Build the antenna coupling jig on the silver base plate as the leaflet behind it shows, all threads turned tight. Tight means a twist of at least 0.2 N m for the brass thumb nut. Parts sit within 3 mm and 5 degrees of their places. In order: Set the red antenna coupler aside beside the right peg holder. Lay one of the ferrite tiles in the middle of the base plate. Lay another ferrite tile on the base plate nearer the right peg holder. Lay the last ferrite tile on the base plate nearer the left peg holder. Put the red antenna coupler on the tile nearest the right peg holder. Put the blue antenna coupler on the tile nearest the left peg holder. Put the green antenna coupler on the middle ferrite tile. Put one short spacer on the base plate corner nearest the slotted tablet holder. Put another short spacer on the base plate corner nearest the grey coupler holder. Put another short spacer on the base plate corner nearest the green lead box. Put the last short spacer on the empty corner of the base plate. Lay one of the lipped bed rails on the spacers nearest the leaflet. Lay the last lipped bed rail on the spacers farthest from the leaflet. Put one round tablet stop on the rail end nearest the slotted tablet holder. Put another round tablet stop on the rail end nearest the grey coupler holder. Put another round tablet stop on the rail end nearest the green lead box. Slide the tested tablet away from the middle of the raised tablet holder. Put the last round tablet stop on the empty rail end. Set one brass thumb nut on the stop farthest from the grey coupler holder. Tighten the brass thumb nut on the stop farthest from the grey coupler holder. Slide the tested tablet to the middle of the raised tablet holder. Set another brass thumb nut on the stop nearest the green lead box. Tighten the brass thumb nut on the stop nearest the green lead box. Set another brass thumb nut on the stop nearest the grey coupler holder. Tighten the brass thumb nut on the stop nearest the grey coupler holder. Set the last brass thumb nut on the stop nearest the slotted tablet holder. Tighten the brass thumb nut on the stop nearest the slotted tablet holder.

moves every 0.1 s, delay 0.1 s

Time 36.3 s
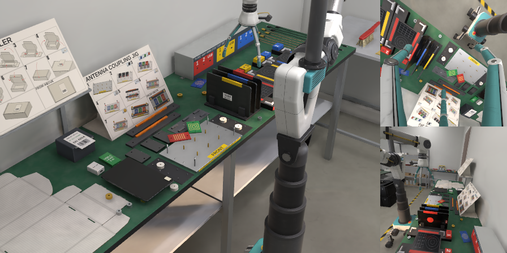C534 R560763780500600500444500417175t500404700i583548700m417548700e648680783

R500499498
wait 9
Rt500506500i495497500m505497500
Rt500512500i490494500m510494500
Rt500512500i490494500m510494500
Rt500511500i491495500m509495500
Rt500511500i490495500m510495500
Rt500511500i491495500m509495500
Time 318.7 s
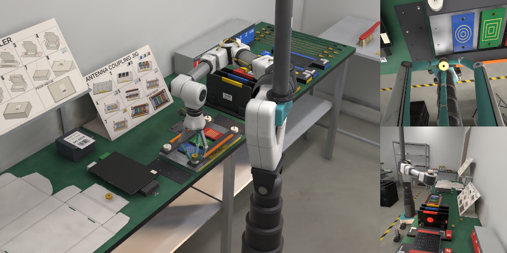C534 R504832694500600500589500546028t500480699i518510699m482510699e543754773

R501499499500421500500t500499500m499500500e502490502
R501499498500422500500i501500500
R500499499500422500500
R500499499500422500500
R500499499500421500500e503491502
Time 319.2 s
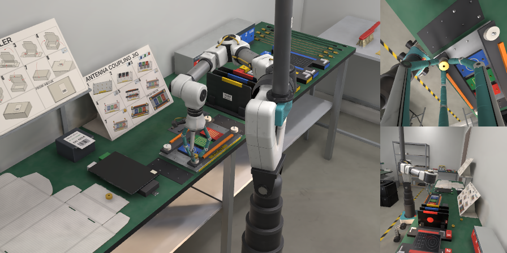C534 R504832694500600500510500600029t500479699i519510699m482511699e542751773

R500499499500421500500
R500499499500421500500
R501499498500421500500
R501499499500422500500e502493501
R501499499500422500500
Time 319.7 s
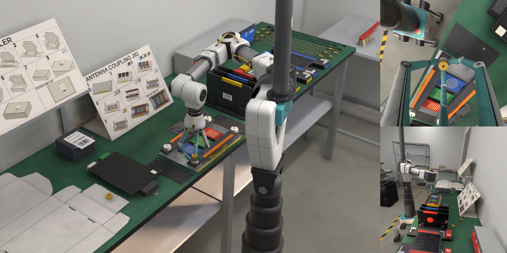C534 R504832694500600500415500553029t500479699i519510699m482511699e542748773

R501499499500422500500
R501499498500421500500t500504500i497498500m504498500e501491501
R500499498500421500500
R500499498500452500500t500504500i497498500m504498500
R500499499500500500500t500501500m503499499
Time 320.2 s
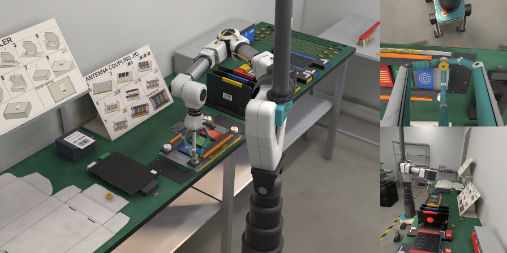C534 R504832694500600500414500449024t500482699i516509699m483509700e541745773

R500499499500544500500t500505498i494497498m509496497
R500499499500567500500t500504498i495498498m508497497e505506501
R500499498500576500500t500505498i494498498m507496497
R501499498500578500500i493498498m507496498
R501499498500579500500e505507501
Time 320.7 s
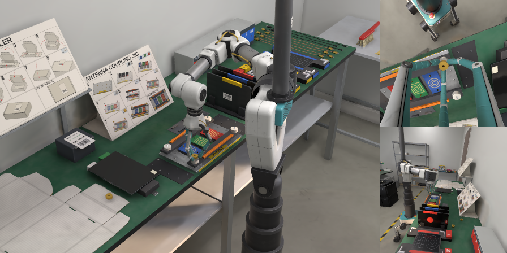C534 R504832694500600500402500520022t500482699i515508699m485509699e542747773

R501498498500579500500t500506498i492497497m508495497
R500499498500578500500t500505499i494498498m507495497
R500499498500578500500
R500498498500579500500i493497498m508494497e504506501
R500499498500579500500t500506499i492496498m509494497
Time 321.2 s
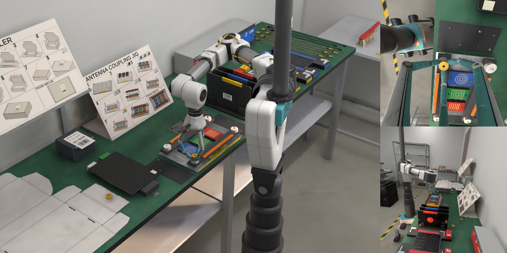C534 R504832694500600500463500593022t500483699i515508699m485509699e542750773

R500498498501579500500t500504499i494497498m507495498
R500499499501579500500t500505499i493496498
R500499499501579500500t500505498i491495497m509493497e504507501
R500499499500579500500t500504499i493497498m507494498
R501499499500579500500
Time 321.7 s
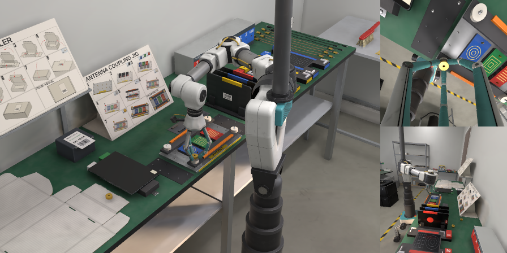C534 R504832694500600500575500566021t500483699i515508699m485509699e543753773

R501499499500579500500m507494497
R500499498500578500500m507495497e505507501
R500499498500578500500
R500499498500578500500
R501499499500579500500
